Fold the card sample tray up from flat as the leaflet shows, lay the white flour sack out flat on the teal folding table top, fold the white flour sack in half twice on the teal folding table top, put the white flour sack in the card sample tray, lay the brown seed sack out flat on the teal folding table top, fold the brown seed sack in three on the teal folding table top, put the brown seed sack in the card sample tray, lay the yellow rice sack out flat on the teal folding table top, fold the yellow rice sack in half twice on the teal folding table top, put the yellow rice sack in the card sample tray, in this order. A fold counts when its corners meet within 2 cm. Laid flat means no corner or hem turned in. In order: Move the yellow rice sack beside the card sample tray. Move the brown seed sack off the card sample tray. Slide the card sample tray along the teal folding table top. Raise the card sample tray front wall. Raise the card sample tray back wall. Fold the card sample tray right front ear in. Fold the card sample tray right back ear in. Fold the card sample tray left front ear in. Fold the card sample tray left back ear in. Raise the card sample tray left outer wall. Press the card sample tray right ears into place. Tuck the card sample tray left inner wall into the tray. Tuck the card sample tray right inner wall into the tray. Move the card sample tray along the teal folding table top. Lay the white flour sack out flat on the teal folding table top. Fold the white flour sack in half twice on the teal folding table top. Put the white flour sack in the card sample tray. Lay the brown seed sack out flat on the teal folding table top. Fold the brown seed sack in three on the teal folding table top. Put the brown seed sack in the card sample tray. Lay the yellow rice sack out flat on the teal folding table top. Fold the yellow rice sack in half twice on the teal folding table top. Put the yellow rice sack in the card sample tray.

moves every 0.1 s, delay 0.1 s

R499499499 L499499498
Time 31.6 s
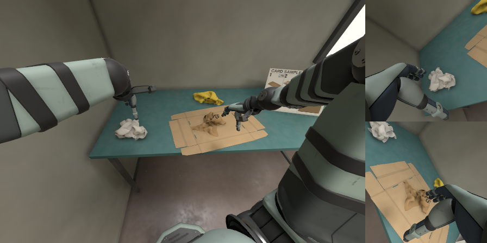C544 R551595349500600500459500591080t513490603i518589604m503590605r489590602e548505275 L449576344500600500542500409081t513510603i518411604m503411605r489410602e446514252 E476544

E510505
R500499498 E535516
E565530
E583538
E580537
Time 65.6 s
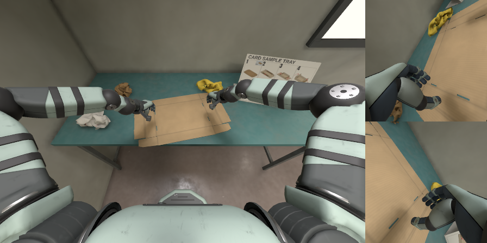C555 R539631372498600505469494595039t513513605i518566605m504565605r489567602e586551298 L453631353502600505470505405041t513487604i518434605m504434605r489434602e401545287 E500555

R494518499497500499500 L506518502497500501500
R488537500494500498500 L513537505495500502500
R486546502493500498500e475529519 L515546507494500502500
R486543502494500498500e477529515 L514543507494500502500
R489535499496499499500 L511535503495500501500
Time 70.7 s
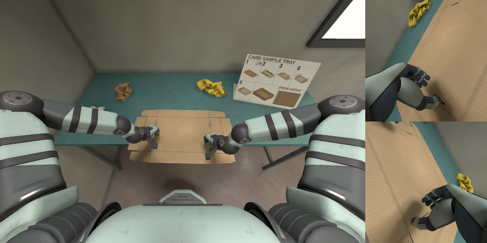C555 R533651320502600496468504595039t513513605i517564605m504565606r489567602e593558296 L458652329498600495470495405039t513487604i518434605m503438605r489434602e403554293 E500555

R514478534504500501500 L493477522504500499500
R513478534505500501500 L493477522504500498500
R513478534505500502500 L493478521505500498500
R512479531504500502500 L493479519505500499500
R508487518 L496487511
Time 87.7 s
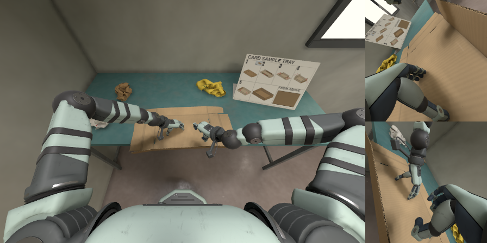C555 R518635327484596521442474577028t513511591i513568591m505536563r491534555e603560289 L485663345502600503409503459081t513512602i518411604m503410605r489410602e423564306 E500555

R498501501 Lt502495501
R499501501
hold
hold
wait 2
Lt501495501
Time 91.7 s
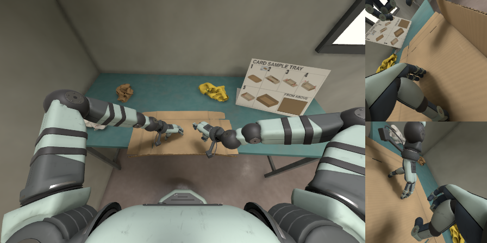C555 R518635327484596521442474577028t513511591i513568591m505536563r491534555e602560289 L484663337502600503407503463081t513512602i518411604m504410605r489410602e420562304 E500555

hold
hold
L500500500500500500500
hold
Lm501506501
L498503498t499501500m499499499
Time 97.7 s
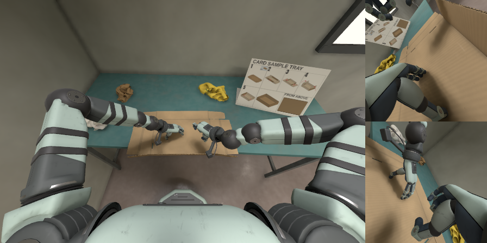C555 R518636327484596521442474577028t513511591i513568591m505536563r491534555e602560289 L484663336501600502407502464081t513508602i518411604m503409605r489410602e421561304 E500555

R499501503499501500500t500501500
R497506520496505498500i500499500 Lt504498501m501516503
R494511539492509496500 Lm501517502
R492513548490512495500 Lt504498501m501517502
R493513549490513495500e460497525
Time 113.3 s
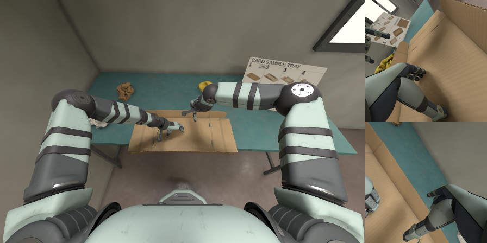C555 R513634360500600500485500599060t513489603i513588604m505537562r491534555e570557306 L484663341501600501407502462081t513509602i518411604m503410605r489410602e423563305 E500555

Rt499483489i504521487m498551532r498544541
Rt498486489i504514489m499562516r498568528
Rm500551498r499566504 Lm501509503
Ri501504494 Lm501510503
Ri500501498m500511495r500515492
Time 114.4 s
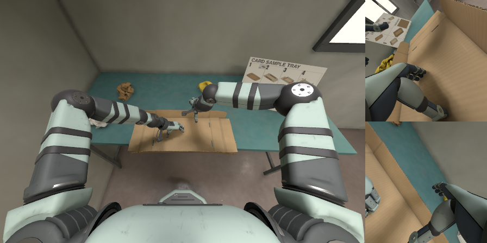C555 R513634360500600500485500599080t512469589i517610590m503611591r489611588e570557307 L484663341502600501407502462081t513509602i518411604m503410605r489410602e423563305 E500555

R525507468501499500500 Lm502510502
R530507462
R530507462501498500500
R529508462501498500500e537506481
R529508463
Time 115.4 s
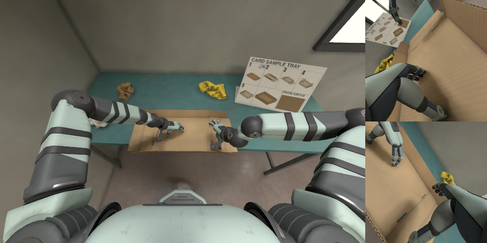C555 R541642325499600504481495598080t513469588i517610590m503611591r489611588e605561287 L484663342501600501407502462081t513510602i518411604m503410605r489410602e423563305 E500555

R515519479 Lm502511502
R507527489
R501532498500500500500
R500533503
R503529506500501500500 Lm502511503
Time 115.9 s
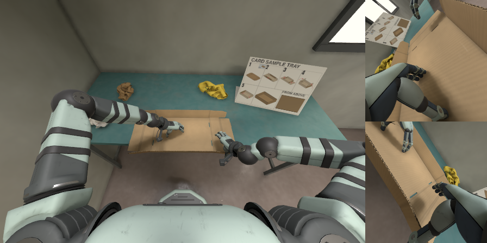C555 R549654315499600505479495598080t513469588i517610590m503611591r489611588e615572274 L484663342501600501408502462081t513509602i518411604m503410605r489410602e423563306 E500555

R509515516500504500500e499507502
R514500527499507500500e497496506
R515494534498510500500e493491513
R512492537498513500500e486490520
R505492537498517499500t500500501e478490533
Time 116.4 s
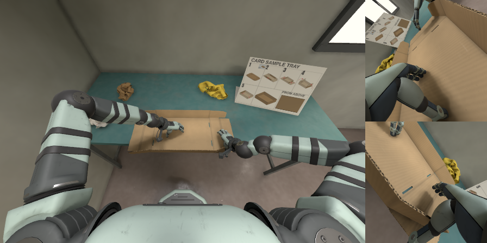C555 R555660326499600503489497599080t513469588i517610590m503611591r489611588e614575277 L484663342502600502408502462081t513509602i518411604m503410605r489410602e423563306 E500555

R496492536498520499500e467491541
R484493531498521500500e457493546
R473494524498521500500e449497546
R466496512499516499500e449502538
R462499500500509499500e451499530
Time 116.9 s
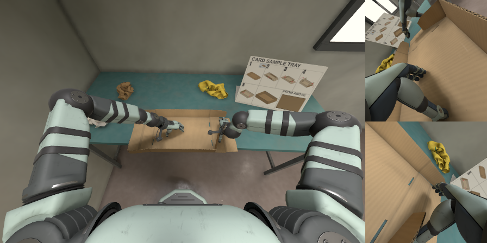C555 R551655343499600500526500597080t512469589i517610590m503611591r489611588e595570297 L484662342502600501408502462081t513509602i518411604m503410605r489410602e422562305 E500555

R464503490500504499500e452493525 Lm501511502
R472502487e460486516
R497494499500497500500t501500499
R522483512500492500500
R529472511500486500500
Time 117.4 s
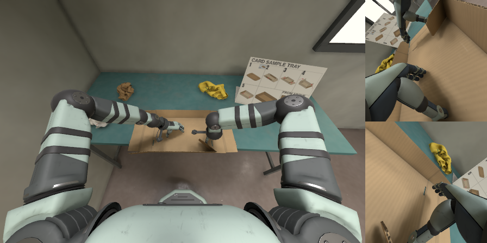C555 R538655341500600500532500595080t513469589i517610590m503611591r489611588e578566306 L485663341502600501407502462081t513509602i518411604m503410606r489410602e424563305 E500555

R524464505500480500500
R519467507500476500500
R518476515499474500500
R520489527499471500500
R521500537500470500500
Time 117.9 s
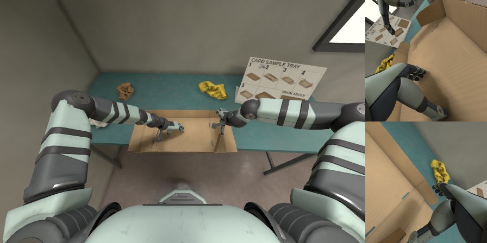C555 R550640347500600499495501600080t513469588i517610590m503611591r489611588e601558290 L484663342502600502407502462081t513509602i518411604m503410605r489410602e423563306 E500555

R522506541501469500500 Lm502511501
R522508542501469500500
R522508540500470500500
R520508537500472500500
R515514528501478500500
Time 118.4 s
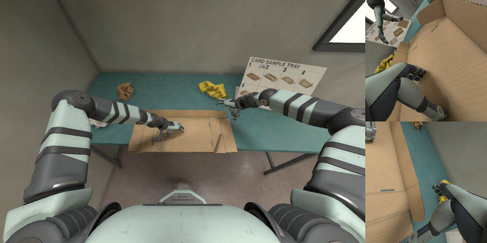C555 R562642368500600499441500581080t513469588i517610590m503611591r489611588e600562291 L484663342501600501407502462081t513510602i518411604m503410605r489410602e422563305 E500555

R510521518501486500500
R505528509500493500500 Lm501511502
R501532503
R500533498 Lm501511503
R501530495
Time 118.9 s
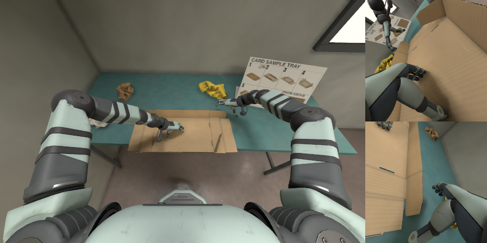C555 R568654377500600500423500564080t513469588i517610590m503611591r489611588e589574300 L484663341501600501407502462081t513510602i518411604m503410605r489410602e423563305 E500555

R506516485
R510500473
R508491465
R502490463
R492490465500498500500i501500500 Lm502511502
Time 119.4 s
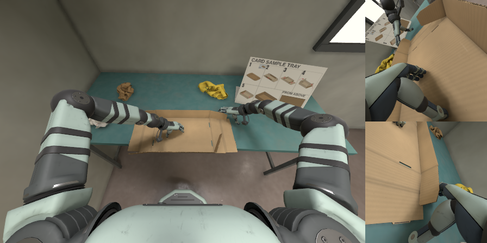C555 R572660366500600500423500564080t513469588i517610590m503611591r489611588e598573294 L484663341502600501407502462081t513509602i518411604m503410605r489410602e422563305 E500555

R483490467500494500500
R474492475500490500500
R468494485499488500500
R464497495499487500500e486499514
R462499505500487500500e481503519
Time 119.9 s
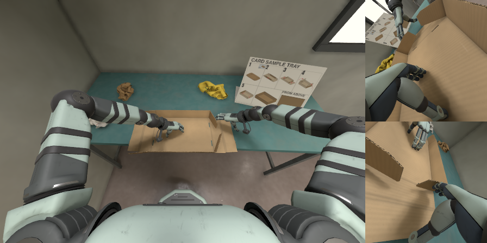C555 R562656352500600500416500554080t513469588i517610590m503611591r489611588e604566288 L484663342502600502407502462081t513509602i518411604m503410605r489410602e422563305 E500555

R464502512500491500500
R469503515
R492497505
R519488492
R533479489501502501500r500501499
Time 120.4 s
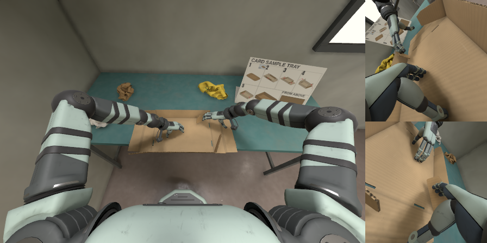C555 R547656355500600500409500542080t513469588i518610590m503610591r489610588e596567295 L485664341502600501407502462081t513509602i518411604m504410605r489410602e423563305 E500555

R533473494502503503500
R529469499502505505500
R527468502502506505500
R517478502501504503500
R506491501
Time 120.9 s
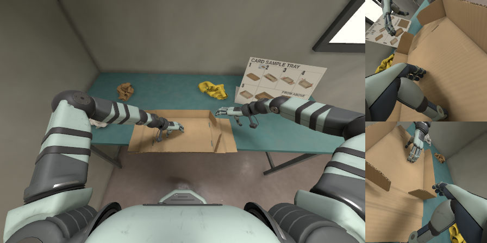C555 R564641353494600504413492549080t513469588i518610590m503610591r489611587e608561283 L484664342502600501407502462081t513509602i518411604m503410605r489410602e422563305 E500555

hold
R499500500500500500500
R499500500
hold
hold
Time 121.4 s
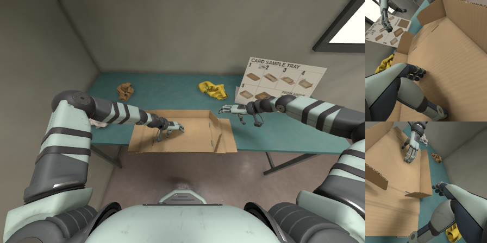C555 R566639353492600504414491550080t513469588i518610590m503610591r489611587e609560281 L484664342502600502407502462081t513509602i518411604m503410605r489410602e422563305 E500555

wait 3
R479499495499499499500t500503504i500497503m500497503r500496503e498499502 L493500497498500502500
R460497489499498497500t500507507i500493506m500493506r500493506e494496506 L493487498
R453495486499497497500t500510508i500490507m500490507r500490508e490493510 L495475499499499501500t501501501
R453494484499497497500t500510507i500489508m500489508r500489508e488494513 L498467499500498500500t503504501m499496499
R454494484499497498500i500489507m500489507r500489507e484493516 L498467499t504503500m499491498
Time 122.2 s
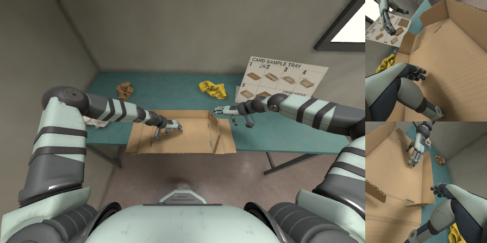C555 R553638348495600502412495548080t513475594i518604595m503604596r489605593e607557282 L482658340500600500408500461079t509507603i518411604m505421607r489410602e421557302 E500555

R456496485499497498500t500504503i500489507m500489507r500489507e481493518 L498468500500498500500t502502500m499491498
R457498488499497497500t500504502i500494503m500495503r500496503e479495519 L494470501500497500500t501501500
R459500489499497498500t500505503i500495502m500496502r500496502 L488473501500496500500
R464503492499498499500t500507503r500498501 L477478501501489499500
R469506495t500505501i500494502m500495501 L465482501502481498500
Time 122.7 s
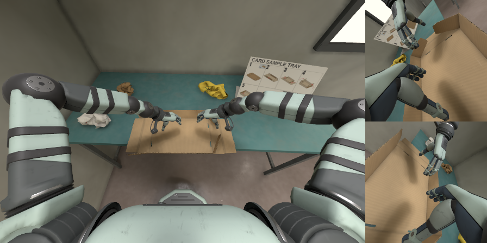C555 R529636342500600500410500543080t513484601i518589604m503592604r489592601e597554291 L480641341500600500410500456081t512511603i518411604m504411605r489410602e417546297 E500555

R472508497t500501500i500503499m500499500 L458485501502478498500
R474509499t500503501i500503499 L456486501502478498500
R475510499t500513503i500495501m500496501 L455487501503477497500e467499474
R476510500t500525503i499487503m500492501 L455488501503477497500e469501473
R476512499t500496500i500505499m500501500 L457488501502478498500e474500474
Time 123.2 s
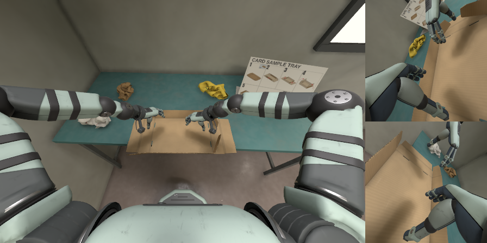C555 R514641341500600500409500542080t513492603i518585606m503588605r489590602e587556299 L458633342504600505434507425081t512511603i518411604m504411605r489410602e400541284 E500555

R479516499t500492499i500507498m500501499r500496500 L463489500502480498500
R487526499t500486498i501511497m500505499r500499500 L477493500501488499500
R495536499m500503500r500501500 L491497500
R500538499 L498498500
R502533499i500502499e495526503 Le501500501
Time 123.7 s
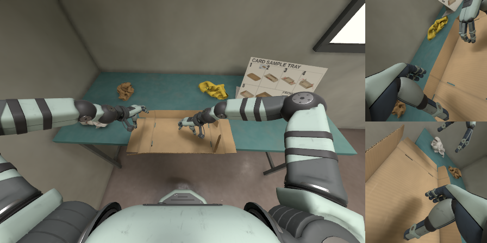C555 R505653341501600500409501542080t513490604i518587605m503588605r489589602e578564305 L443629342505599509458510410081t512511603i518411604m504411605r489410602e391541274 E500555

R501527499 L501499499
R500520499
R502516497
R504515497i500504499m500502501
hold
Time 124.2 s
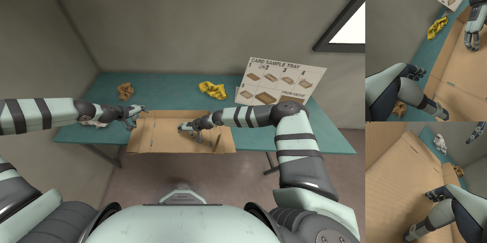C555 R503663343498600503409497542080t512488603i518586605m503588604r489590602e576573307 L442628343505599509458511410081t512511603i518411604m504411605r489410602e390541275 E500555

R504515497i500505499m500503502
Ri500504499
R504515496497500497500t500503501i500501500m500505502
L500500501
L500500502
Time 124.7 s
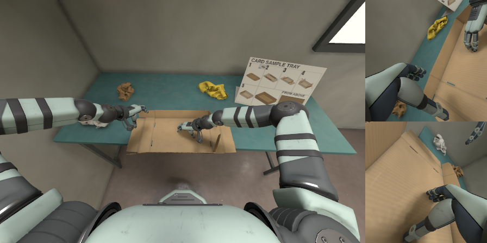C555 R503663343497600503409496542080t512488603i518591604m504587604r489590602e576573307 L442629343505599509458510410081t512511603i518411604m504411605r489410602e390541275 E500555

Rt501504501m499506502
hold
Rm499507501 L500500501
Rt501504502m499507501
Rm499507501 Lt500501500i500499500
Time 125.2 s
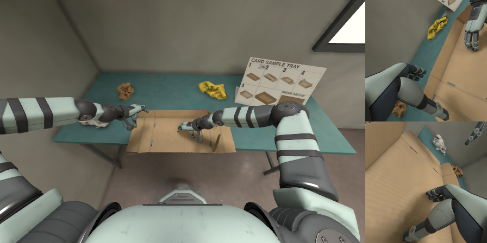C555 R503663343497600503410496542080t513488603i518590604m504588605r489590602e576573307 L442628344505599509458510410081t512511603i518411604m504411605r489410602e390541276 E500555

Rt501505501m499508500 Lt500506498i500493497m499496498r500498499
Rt501504501 Lt500513493i500486492m499488494r500492496
Rm498509500 Lt499516489i500485490m500483489r500487492
Lt499514488i500485488m500484488r500486491
Rt501505501 Li500491492m500489491r500487490
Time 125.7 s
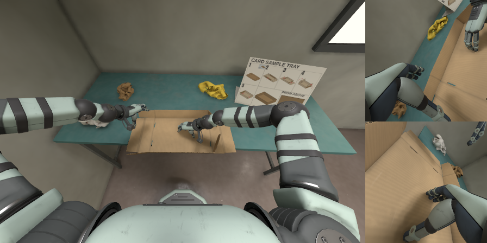C555 R504663343497600503410496542080t513489603i518590604m504588606r489590602e576573307 L442628344505599509458510410081t512523597i518400599m503400599r489403598e390541276 E500555

Lt500504496i500494494
Rm498509499 Lt501502499i500497497r500495495
Rm498509499 Lt501501499
Rt501505501m498509499 L499506492500497500500i500500499
L500516476499494500500
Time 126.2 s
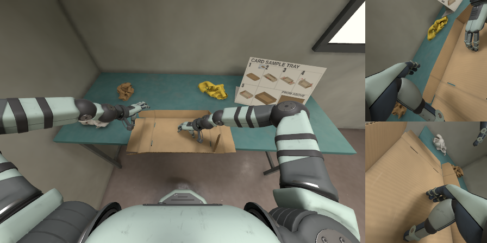C555 R504663343497600502409497542080t512490603i518590604m503589605r489590602e576573307 L442628344505599509457510410081t512531589i518390590m503389590r489389588e390541276 E500555

Rt501505501 L500522465498492501500
Rt501506501 L499524460497491501500
Rt501505501 L499524460498490500500
Rt501504500 L500524462498490500500
Rm499505500 L500527469498492501500
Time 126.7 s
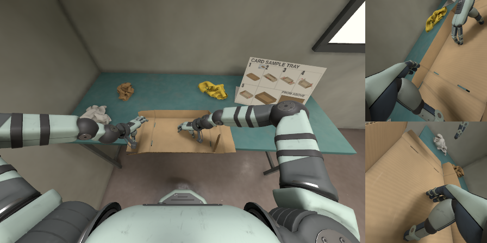C555 R504663343498600502409497542080t512490603i518590604m503592605r489590602e576573307 L442639325503600507471508404081t513531589i518390590m503389590r489389587e387545274 E500555

Rt502504500 L499530481498495501500
Rt501502501i500499500m500501500 L499532492e494531506
Rt500508503i500495502m500496501 L499534498e495534506
Rt500517504i500490503m500493502 L497531503
Rt501529503i499484503m500490502 L496526507500499500500
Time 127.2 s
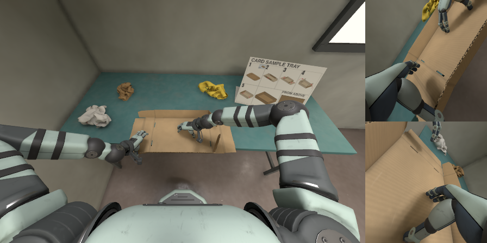C555 R504663343498600502409497542080t513488602i518588604m503590604r489590602e576572307 L443655315501600505479505402081t513531589i518390590m503389590r489389587e385558278 E500555

Rt501525504i500489502m500492502 L492516515500496500500
Rt501522504i500494501m500493502 L487503525499494499500
Rt501514503i500498500m501496501 L483500534498491500500
Rt501509502i500501500m501497501 L487494538499488500500
Rt501506502i500502500m501498501 L494490537498484500500
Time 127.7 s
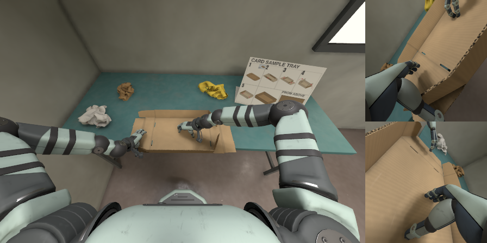C555 R503663343498600502409498542080t512492604i517582606m503589604r489590602e576572307 L437661325501600503488503401081t513531589i518390590m503389590r489389587e389560283 E500555

Rt501504501i500504499 L502490535497481500500
Rt500503501m500499501 L513491531498480500500e538494530
Rt500502501i500504499 L524493525499480500500
R505515496t500502500m500500501 L532495515499482500500
Rt500502500i500505498 L536498503499488500500
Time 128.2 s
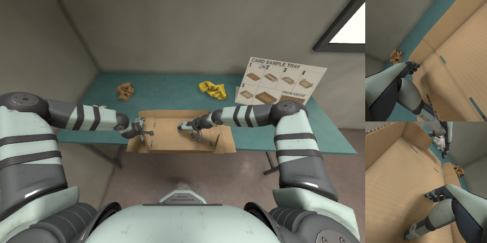C555 R503663343498600502409498542080t512490604i517583606m503588604r489590602e576572307 L440656342501600500523500403081t512531589i518390590m503389590r489389587e406556296 E500555

Rt500501501 L535501494500494501500t501500501
Rm500501502 L532504487
Rt500501501 L516499492500502500500t502501500
Ri501504499 L488490507500505500500
Rm500501501 L471477514500511500500
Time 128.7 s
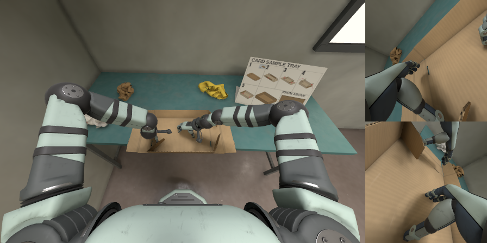C555 R503663343498600502409497542080t513490603i517585606m504588604r489590602e575572307 L456656340500600500533500406081t512531589i518390590m503389590r489389587e424556305 E500555

L473466508500518500500e448477469
L479464506500523500500t499500500e448482464
L481471511500525500500
L481483522500527500500
L479496534500529500500
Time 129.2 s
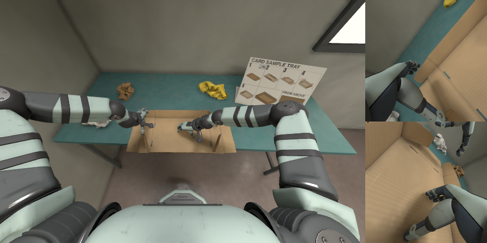C555 R503663343498600502410497542080t512490603i518588605m503588604r489590602e576573307 L443641345500600500499500400081t513532589i518390590m503389590r489389587e400547289 E500555

L478505541500530501500
L478508543501531501500
L479509541501530500500
L480508538500528500500
L483509533500524500500
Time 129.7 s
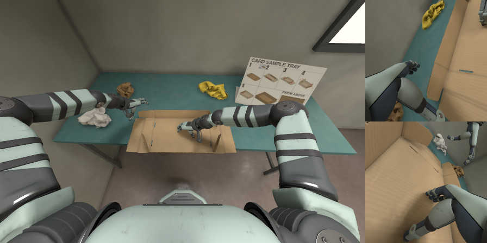C555 R503663343498600502409497542080t512490603i518588605m504588604r489590602e576573307 L431642366500600500446500416081t513532589i518390590m503389590r489389587e398555290 E500555

L488516525501518500500
L492524516501512500500
L495530508
L498533502500501500500
L499532498
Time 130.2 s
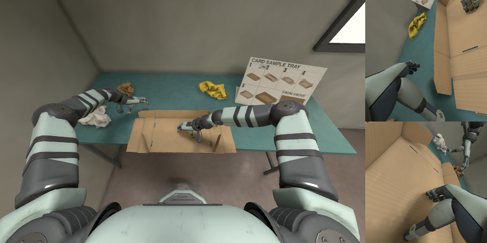C555 R503663343498600502409497542080t512490603i518588605m504588604r489590602e576572306 L424652377500600500423500436081t513532589i518390590m503389590r489389587e409572299 E500555

L497527493
L492512482
L488497471
L491489465
L499489464e473474480
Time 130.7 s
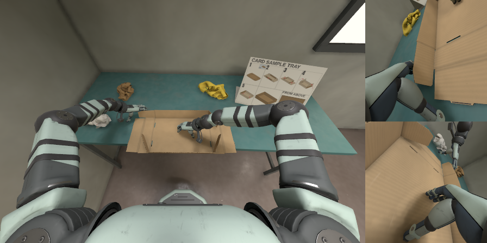C555 R503663343498600502409497542080t513489603i518588605m504588604r489590602e576572306 L421662369500600500423500436081t513532589i518390590m503389590r489389587e404574296 E500555

L510489466500503500500e479477481
L519490470500507500500e488481487
L527492477499511500500e498487496
L533494486499513500500
L537497498499514500500
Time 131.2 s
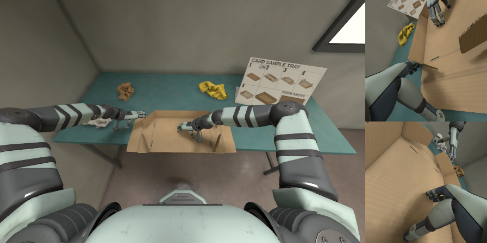C555 R504663343498600502410497542080t512489603i518588605m503588604r489590602e576573307 L428656353500600500418501443081t513532589i517390590m503389590r489389587e395562289 E500555

L538500507500512500500i501500500
L536503513500507500500
L526503512
L499495501
L475486491
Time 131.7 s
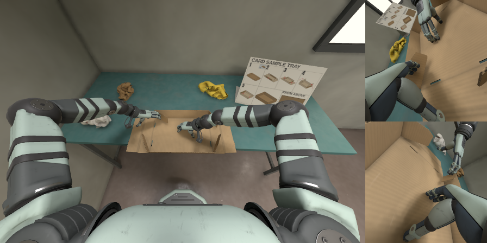C555 R503663343498600502409497542080t512489603i518588605m504588604r489590602e576572307 L445656356500600500409500458081t512532589i518390590m503389590r489390588e405562296 E500555

L466477491501498498500r500499500
L467472496502496496500
L470468501502494495500
L475470503502494495500
L486483502
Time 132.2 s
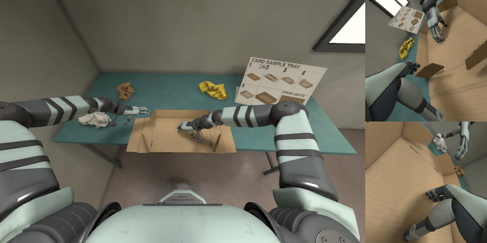C555 R503663343498600502409497542080t512490603i518588605m503588604r489590602e576572307 L430643353505600503412506453081t512532589i518390590m503389590r489388588e394555286 E500555

L496495501
hold
hold
hold
hold
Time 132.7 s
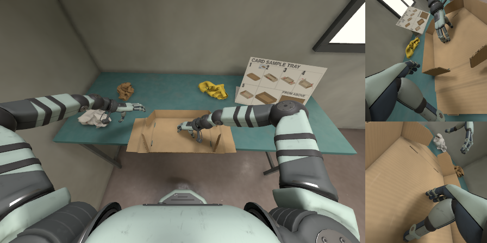C555 R503663343498600502409497542080t512489603i518588605m504588604r489590602e576572307 L426639353508600504414509450081t512532589i518390590m503389590r489388588e392554283 E500555

Le495507497
Le492512495
Le492513495
Le493514496
Le494512496
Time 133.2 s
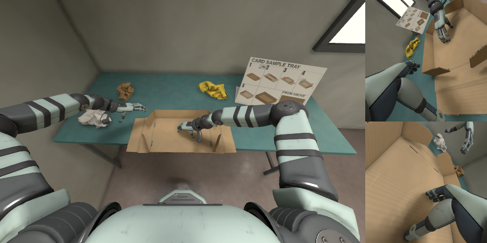C555 R503663343498600502410497542080t512489603i518588605m503588604r489590602e576573307 L426639353508600504414509450081t512532589i518390590m503389590r489388588e389558281 E500555

L500500501e495514497
Le496516498
Le496514498
Le498513499
L501500501e497514500
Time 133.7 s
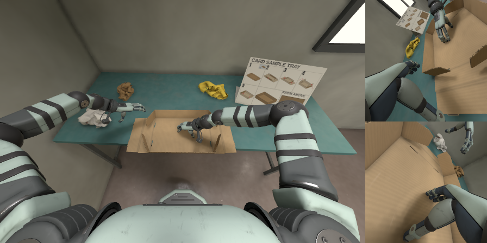C555 R503663343498600502409497542080t512489603i518588605m503588604r489590602e576573307 L426639353508600504414509450081t512532589i518390590m503389590r489388588e386565279 E500555

Le499514500
L500500499501500500500e497513497
L491501483503498497500e483512477
L481502466504496494500e474511455
L476502457505495492500e473508444
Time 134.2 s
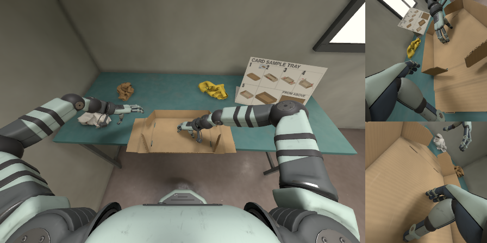C555 R503663343498600502409497542080t513489603i518588605m504588604r489590602e576572306 L423639348511599507415513449081t512532589i518390590m503389590r489388588e382572274 E500555

L476502456506495491500
L477503457506495491500
L477504457505495491500
L477503457505496491500
L477505457505496491500
